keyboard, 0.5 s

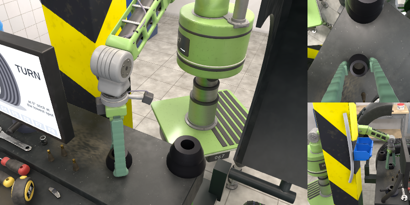R -102 631 554, -2 100 -1, 21 0 -98, 77. Camera 1606, 0 61 80, 100 -1 0

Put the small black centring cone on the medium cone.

> d36 r66 s1 q4 x11
